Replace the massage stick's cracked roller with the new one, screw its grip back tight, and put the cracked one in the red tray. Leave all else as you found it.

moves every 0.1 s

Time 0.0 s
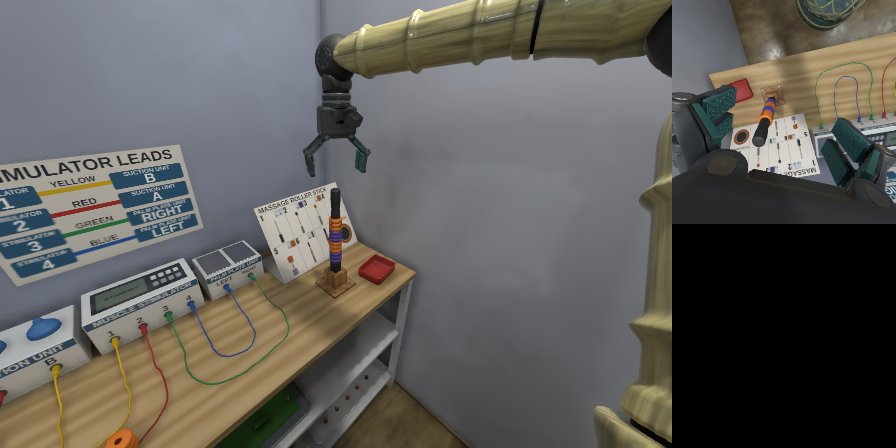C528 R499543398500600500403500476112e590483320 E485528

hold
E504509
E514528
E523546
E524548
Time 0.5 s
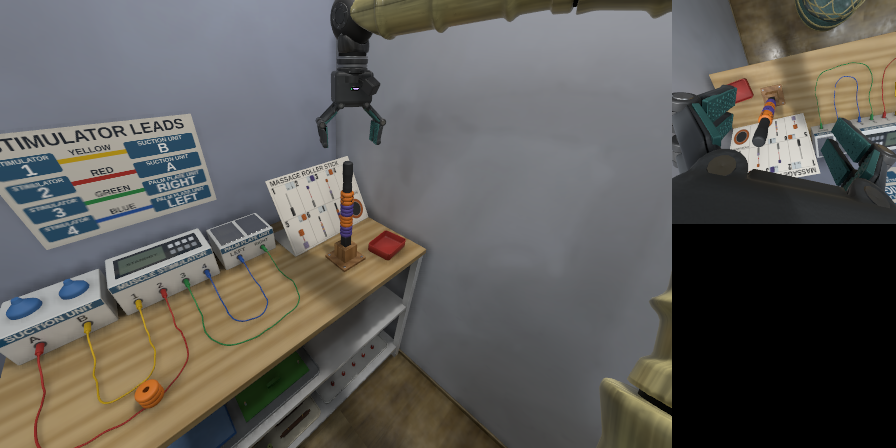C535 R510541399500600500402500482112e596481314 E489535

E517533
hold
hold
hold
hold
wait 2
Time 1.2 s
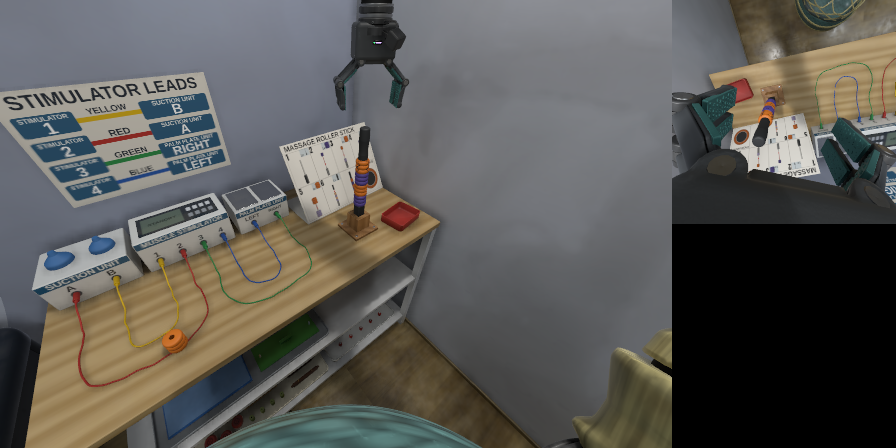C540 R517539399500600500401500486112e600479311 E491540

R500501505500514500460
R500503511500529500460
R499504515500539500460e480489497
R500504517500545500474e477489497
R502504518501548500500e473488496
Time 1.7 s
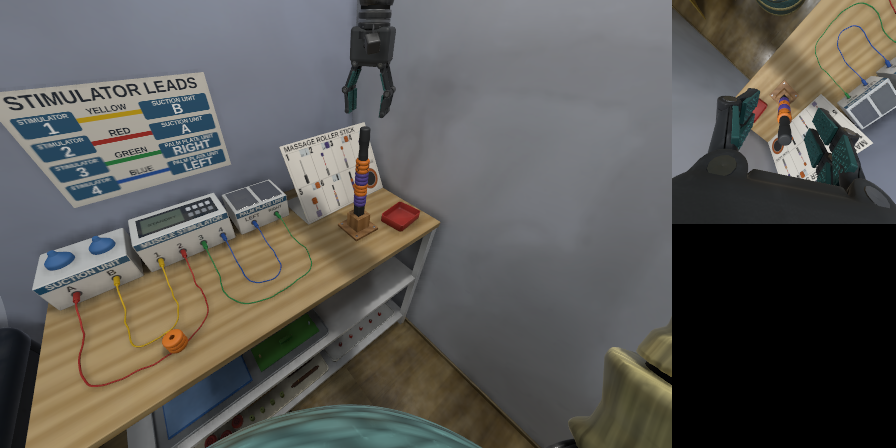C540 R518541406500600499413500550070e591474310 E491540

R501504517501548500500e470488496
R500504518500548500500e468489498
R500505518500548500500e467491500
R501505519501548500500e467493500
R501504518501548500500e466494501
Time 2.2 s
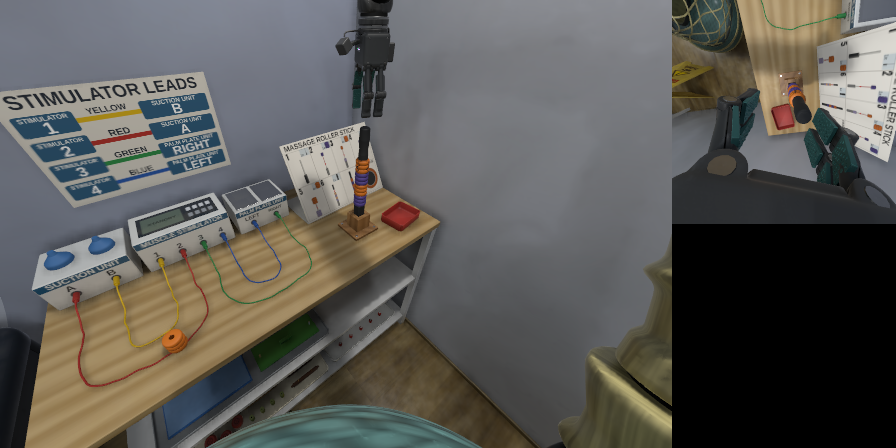C540 R519543416500600500489500599070e573469309 E491540

R500504517500548500500e465496502
R500505518500548500500e464498503
R501505519500548499500e465500504
R501504517501547499500e466501505
R501503514501540500500
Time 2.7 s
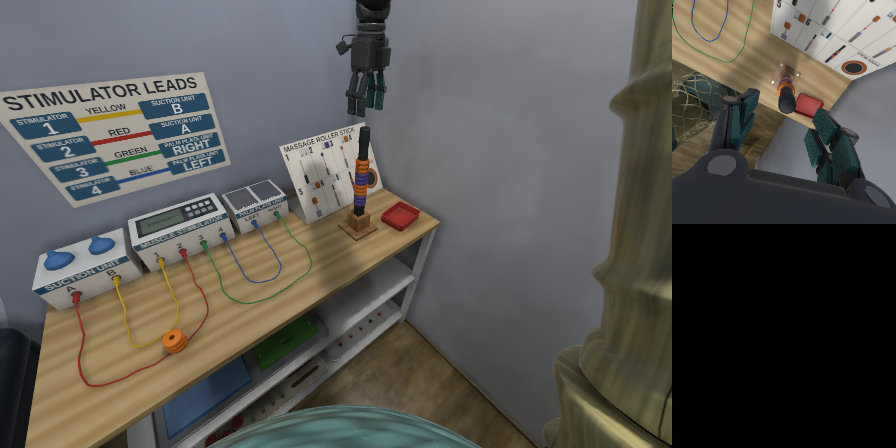C540 R519546426500600500572500570070e554469312 E491540

R500503511501530500500e472502502
R500502506500516500500e480501500
hold
hold
hold
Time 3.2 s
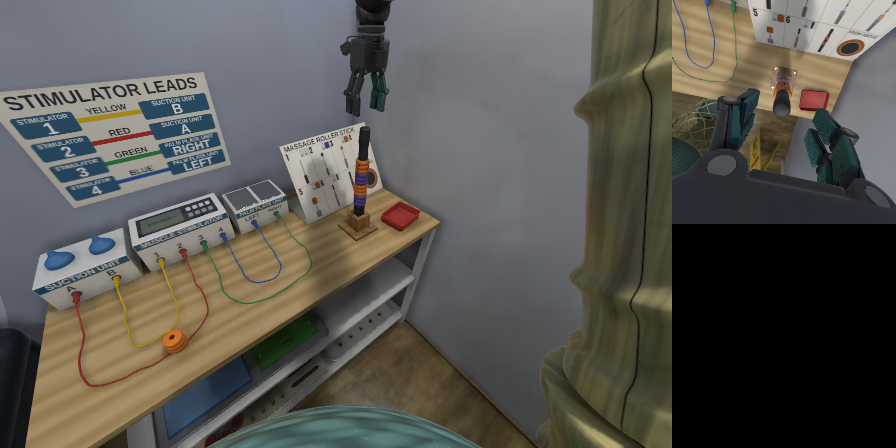C540 R519547428500600500585501553070e546469313 E491540

hold
hold
hold
R501504497500504500479e488498495
R501511495500508499500e477497492
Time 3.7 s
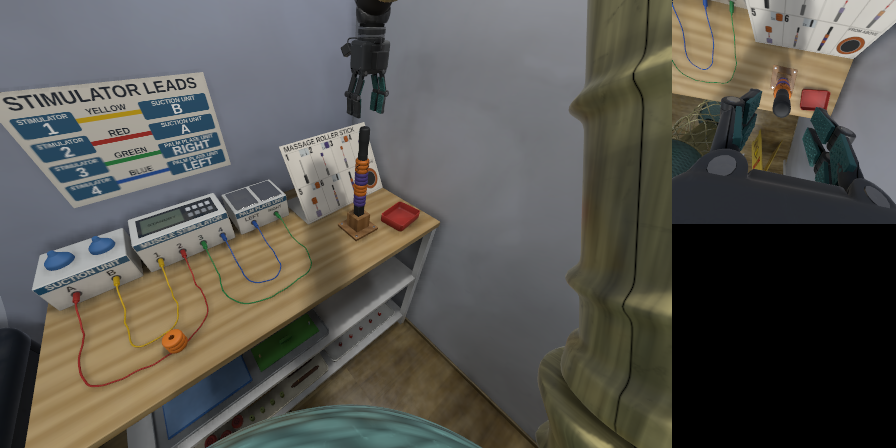C540 R520548428500600500587500550057e543469312 E491540

R499522494500507499500e470499494
R500532496500504500500e467503497
R501535498500502500500e471506501
R501531500
R500521500
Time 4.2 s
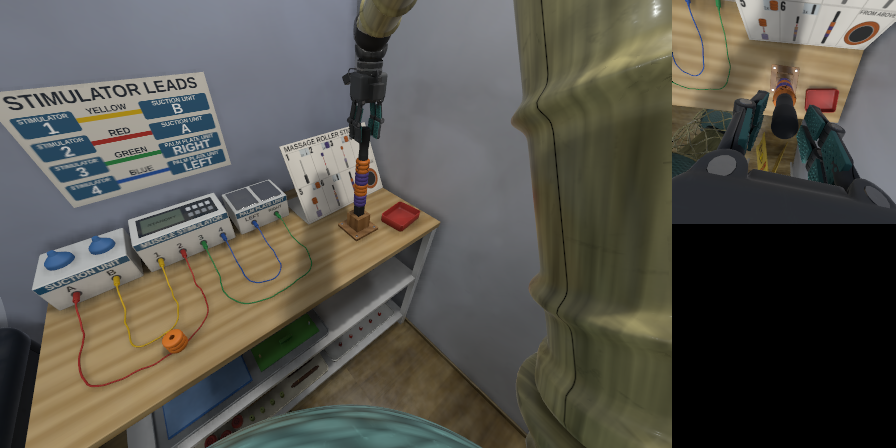C540 R520565426500600500590500544049e530471312 E491540

R500512499
R500505499
hold
R499500500
R500500500500500500473
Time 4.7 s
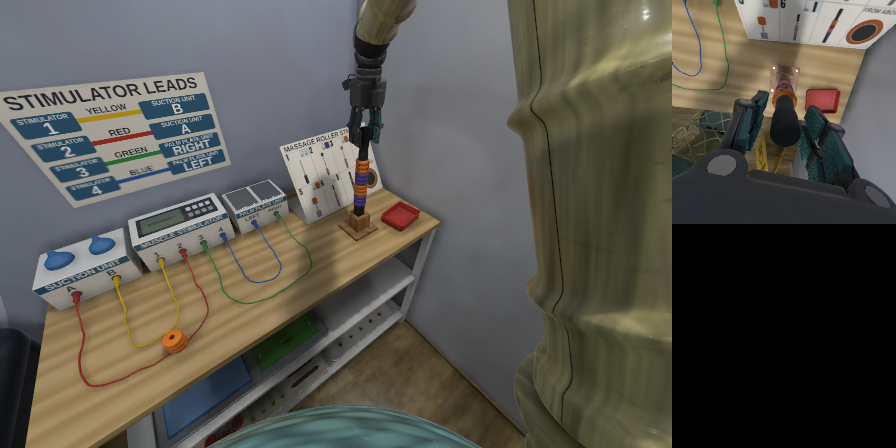C540 R520567426500600500590500545049e529471313 E491540

hold
hold
hold
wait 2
R499500500500500500490
hold
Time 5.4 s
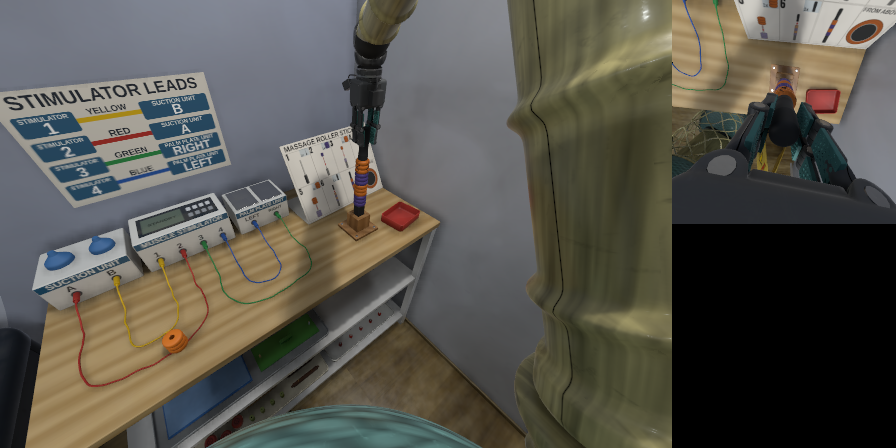C540 R520567426500600500590500544028e529471313 E491540

hold
hold
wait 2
R500500499500493500500
R500500499500483500500
R500500500500466500500
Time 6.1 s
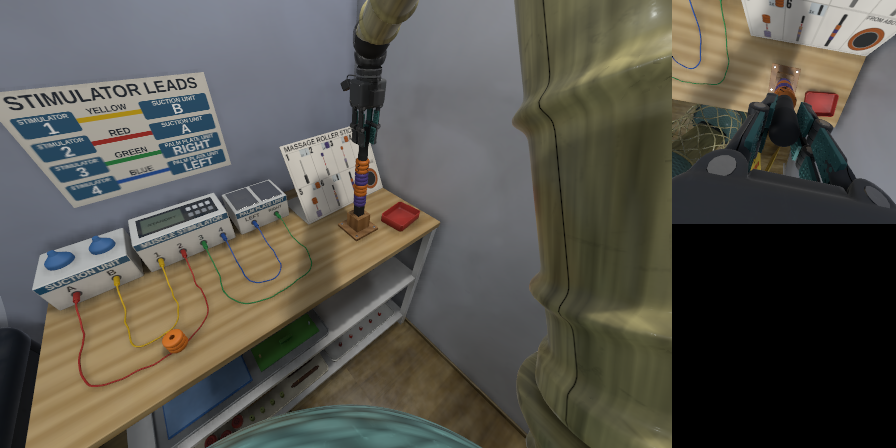C540 R520567426500600500584500555028e532471313 E491540

R500500500500450500500e539499506
R500500500500443500500
R500500500500443501500
R499500500500444501500e544505510
R499500500500444500500
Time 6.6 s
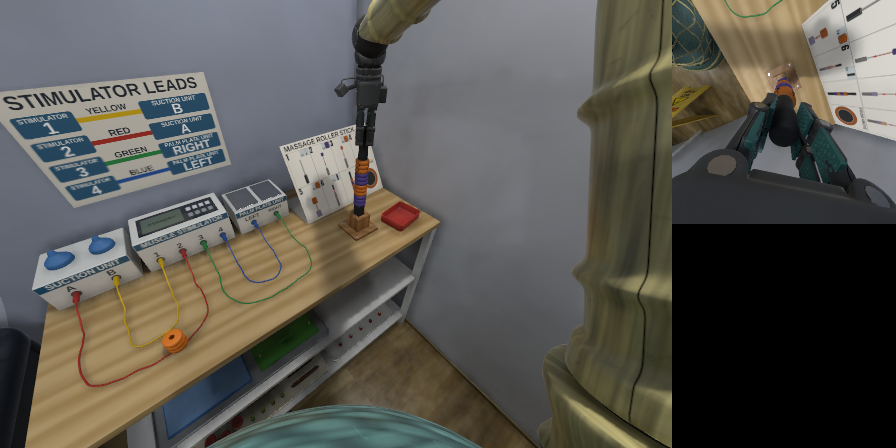C540 R520567426501600500496500600028e553472317 E491540

R500500500500444500500e541511511
R499500499500443501500
R500501499499443501500
R500501500499444500500e535516513
R499501500499444500500
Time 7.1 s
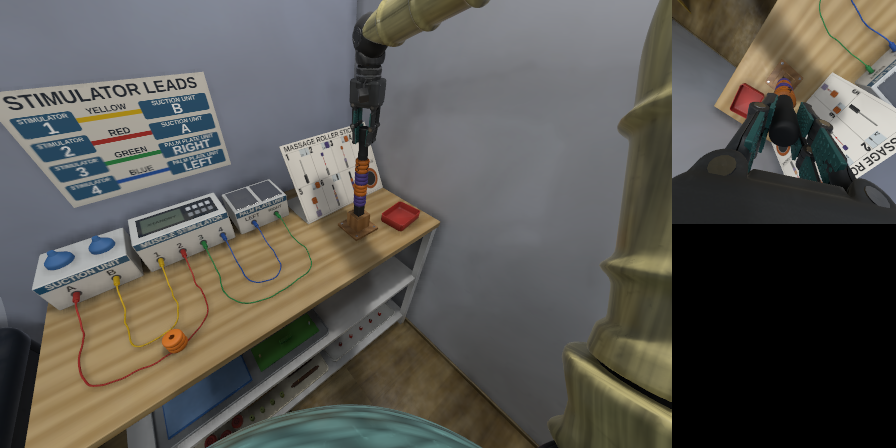C540 R520566426501600500409500542028e574479323 E491540

R500501500499444500500e531519513
R500501499500444500500
R500501499500444500500e527521512
R499501499499443500500
R499501500499443500500
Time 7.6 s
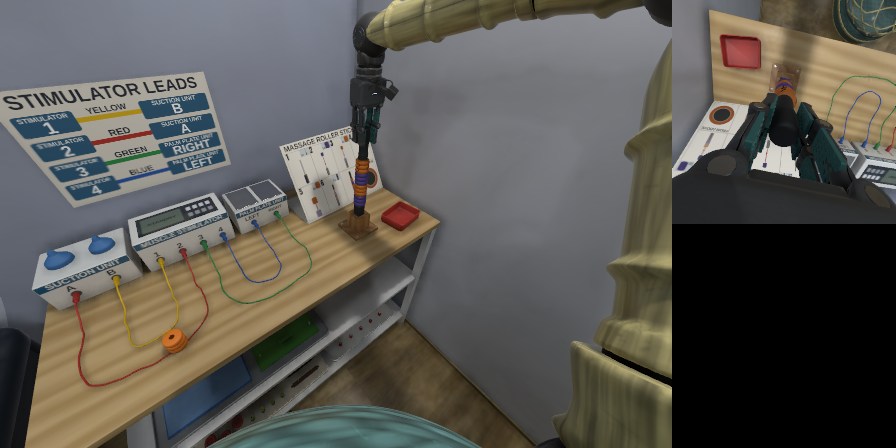C540 R520566426500600501421501439028e589489329 E491540

R499501500499445500500e519520512
R499501499500446500500
R500501499500446500500e516519510
R499501500500446500500
R499501500499446500500e512520510
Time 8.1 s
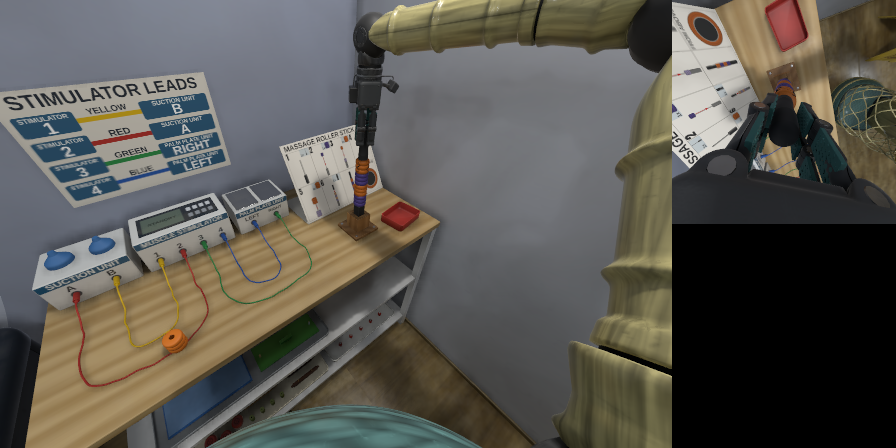C540 R520566426500600500513500401028e597500335 E491540

R499501500500446500500
R499501499500447500500e510518509
R499501499500448500500
R499501500500449500500
R499501500500449500500e507516508
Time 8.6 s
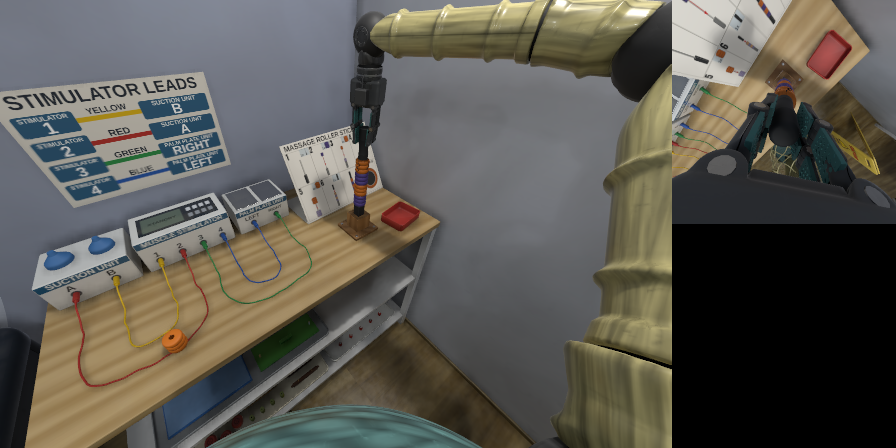C540 R520566426500600500591500459028e603509339 E491540

R499501500500448500500
R499501500500448500500e506515507
R499501499500451500500
R499501499500460500500
R499501500500471500500e503509504
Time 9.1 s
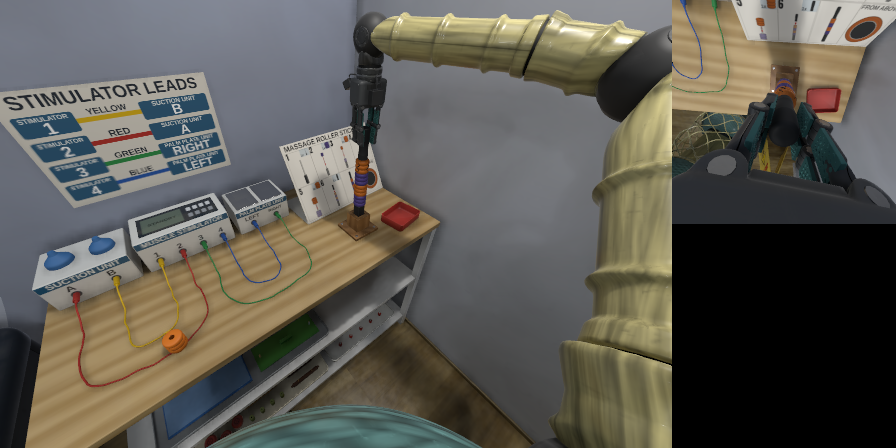C540 R520566426500600500588500548028e606516342 E491540

R499501500500485500500
R499501500500495500500
hold
hold
R499501500500501500512
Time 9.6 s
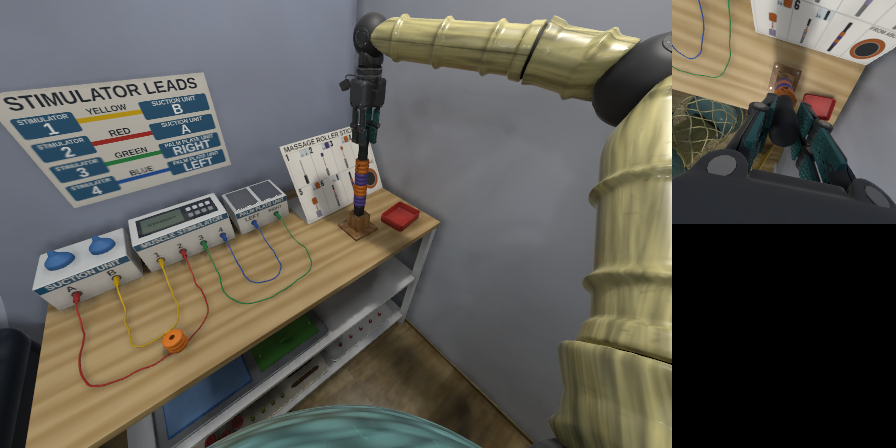C540 R520566426500600500580500560028e606518343 E491540

R499501500500503500500
R499501499500513500500
R499500499500525500500
R499499499500537500500e497492496
R499499500500546500500
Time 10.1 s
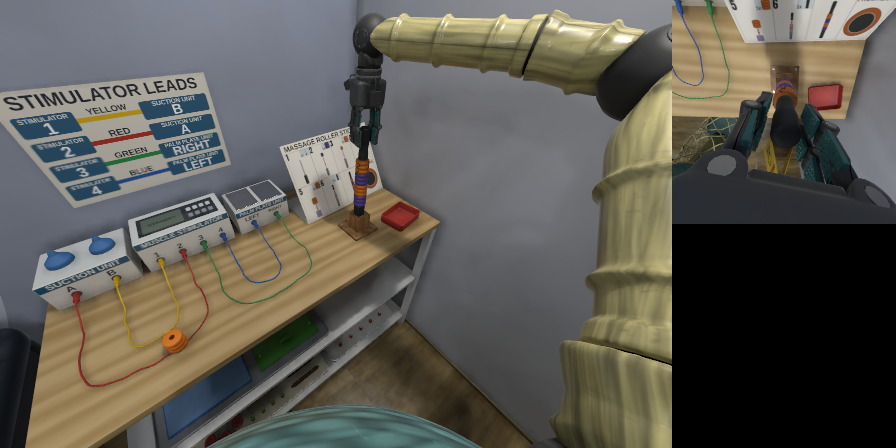C540 R520567426500600500596500527040e605515342 E491540

R500499500500551500500e495487494
R500499499500552500500
R500500499501553500500e494485493
R499499500501553500500
R499499500500553500500
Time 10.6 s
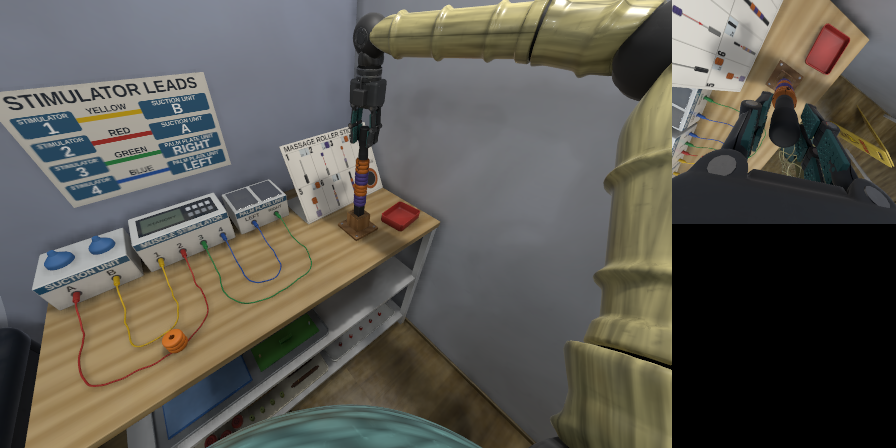C540 R520567426500600500575500433040e602507338 E491540

R499499500500553500500e490484493
R500499499500553500500
R500500499500553500500e490484492
R500499500500553500500
R500500500500553500500
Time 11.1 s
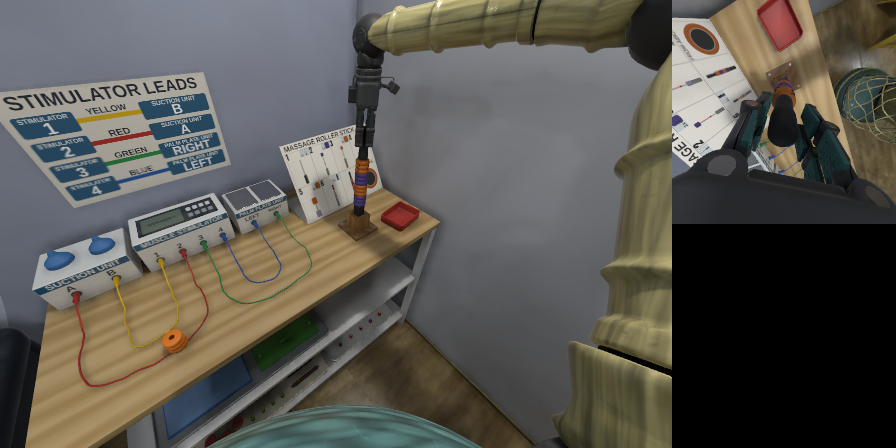C540 R520567426500600500482500402040e596497333 E491540

R499499500500553500500e484482490
R499499499500554500500
R500499500500555500500e481481489
R500499500500555500500
R499499500500555500500e478481489
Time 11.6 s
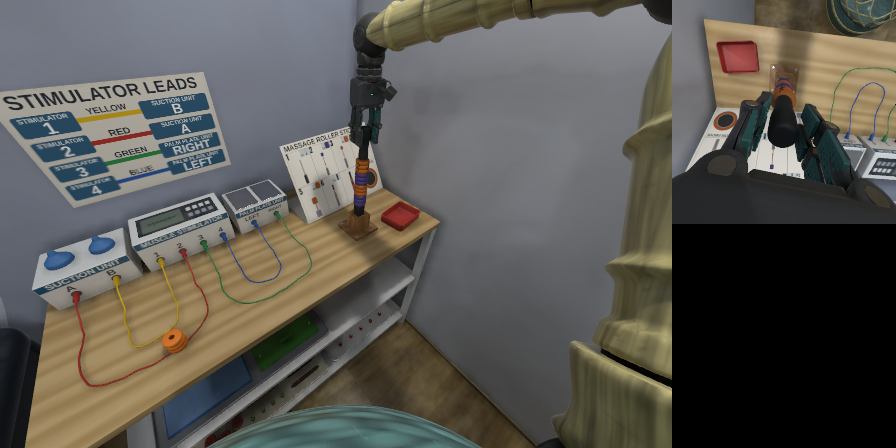C540 R520567426500600500406500467040e585487328 E491540

R499499500500556500500
R500500499500556500500e473482488
R500499499500556500500
R500499500500555500500e469484488
R499499500500555499500
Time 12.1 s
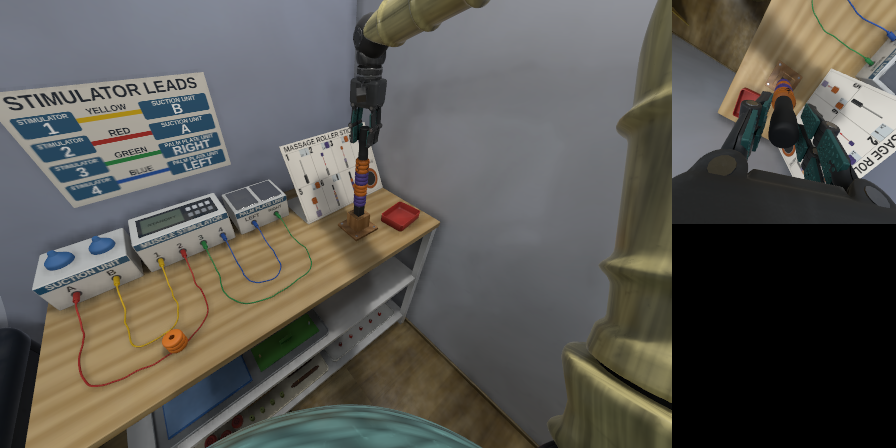C540 R520567426500600500426500567040e570477322 E491540

R499500500500556499500e465487489
R499499500501556500500
R501499500501555500500
R500499499500555500500e462493490
R499499499500555500500
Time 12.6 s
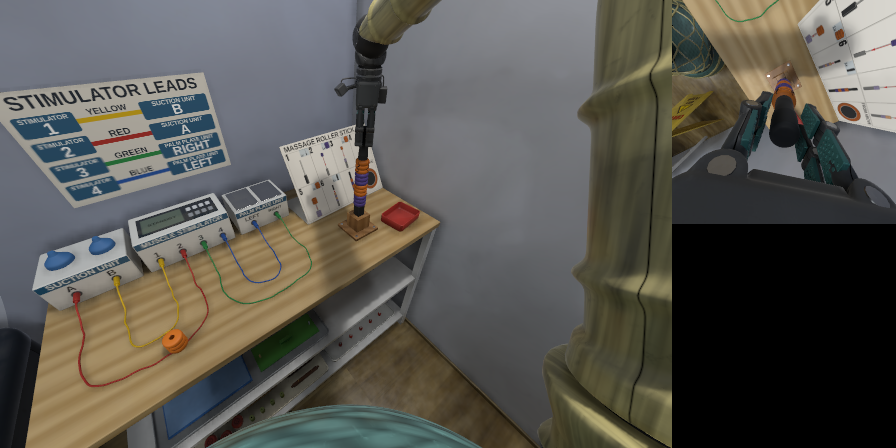C540 R520567426500600500524500597040e549471316 E491540

R500500500500555500500
R500500500500551500500e463500493
R499500500500540500500
R500500500500526500482
R501500500500512499500
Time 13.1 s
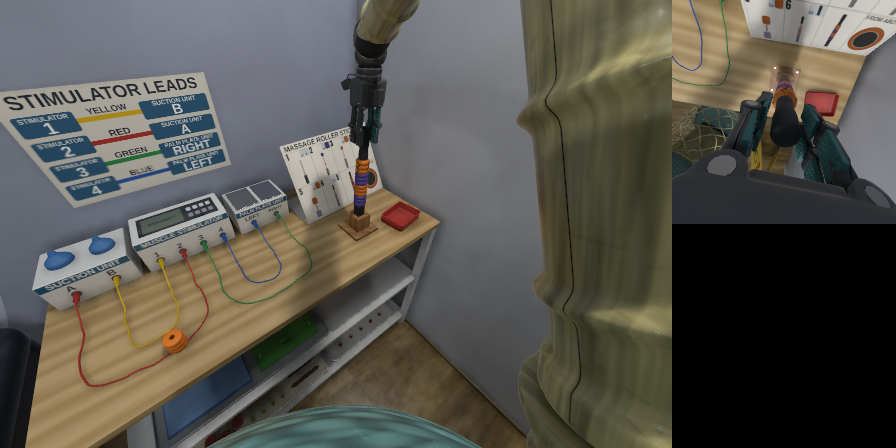C540 R520567426500600500588501547040e531471313 E491540

R500500500500498499500
R500500500500484500500
R500500499500470500500e524498503
R500500499500457500500
R500500500500448500490e540501507
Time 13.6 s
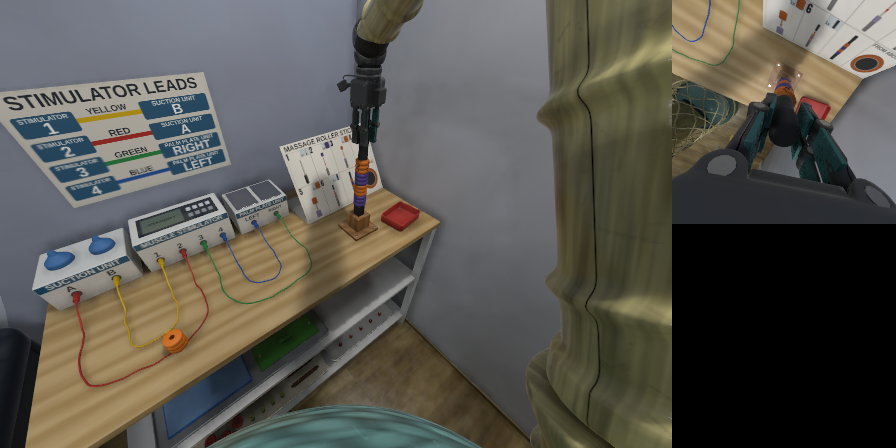C540 R520567426500600500563500578029e539471314 E491540

R499500500500444500500
R500500500500444501500
R500500500500445501500e543508511
R499500500500445500500
R499500500500444500500e539512512
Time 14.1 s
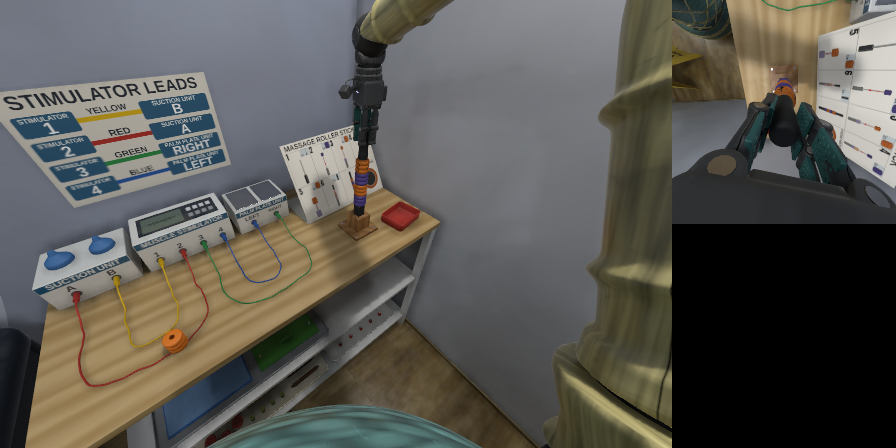C540 R520566426501600500461500592028e561474319 E491540

R499500500500444500500
R500501500499445501500
R500501499499445501500e534518513
R499501499500444500500
R500501500500444500500e529520513
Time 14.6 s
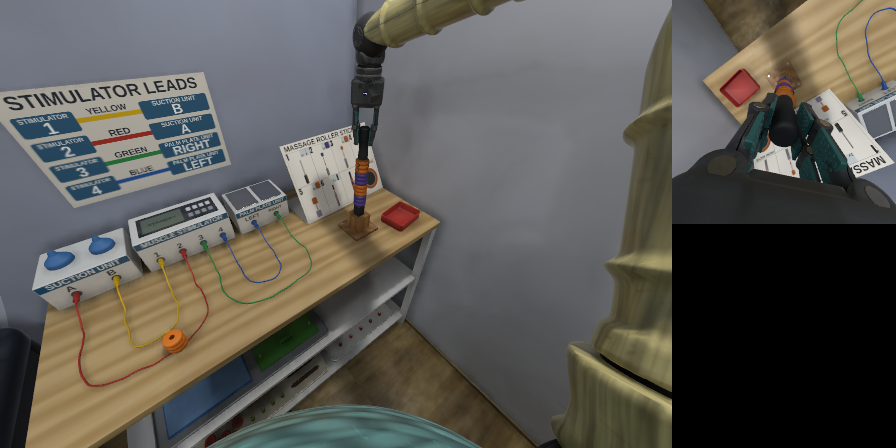C540 R520566426500600501400500509028e579482325 E491540

R499501500499445500500
R499501500499445500500
R499501499500444500500e522521512
R499501499500444500500
R500501500500446500500e518520511
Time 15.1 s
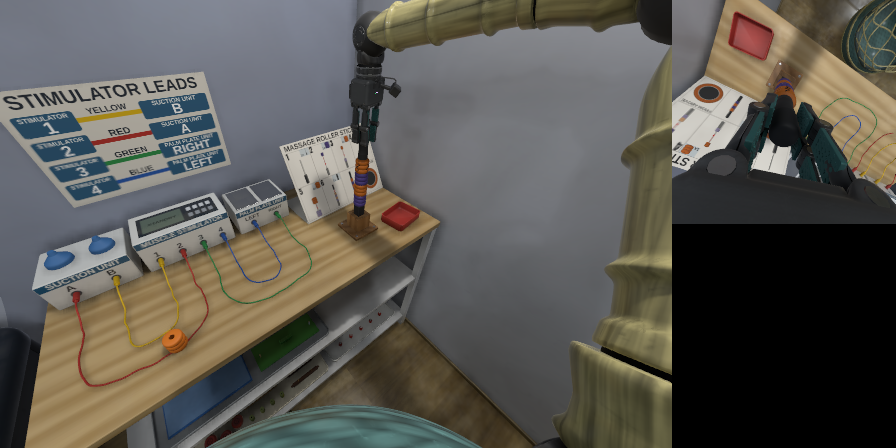C540 R520566426500600500444500417028e592493331 E491540

R500501500500447500500
R499501500500447500500e514519510
R499501499500447500500
R499501499500447500500e511518509
R499501500500447500500
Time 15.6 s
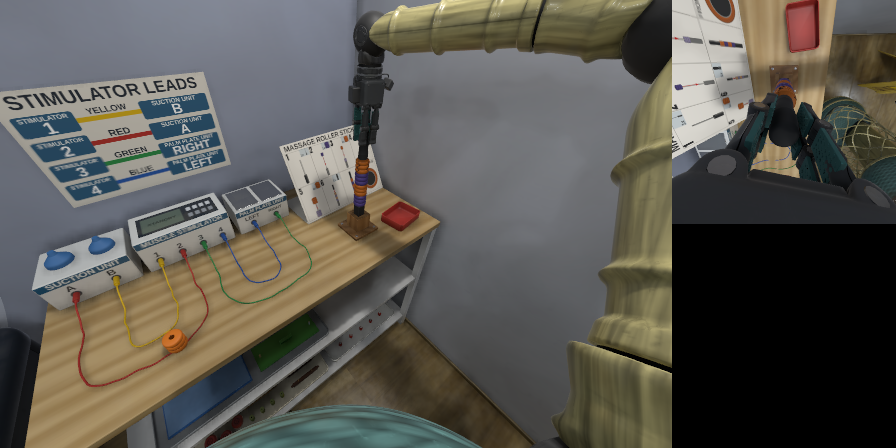C540 R520566426500600500542500409028e600503336 E491540

R499501500500447500500e509517509
R499501499500447500500
R499501499500447500500e507516508
R499501499500447500500
R499501500500448500500e506516507
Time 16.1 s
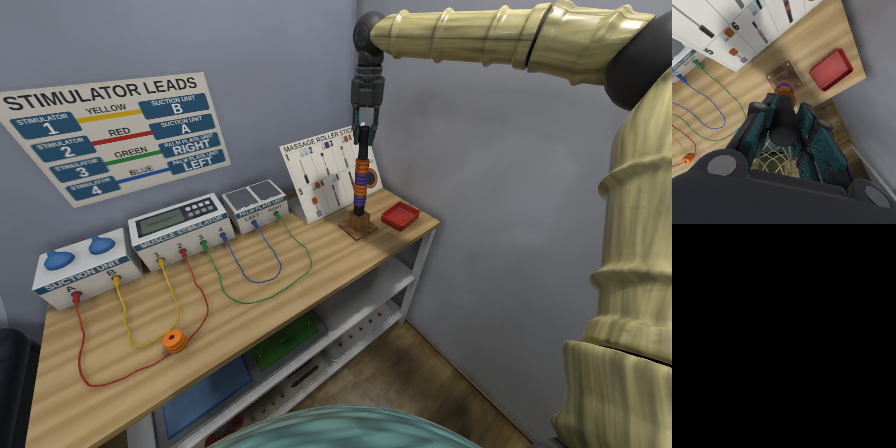C540 R520566426500600500599500488028e604512340 E491540

R499501500500449500500
R499501500500455500500
R499501499500465500500e504511505
R499501499500478500500
R499501500
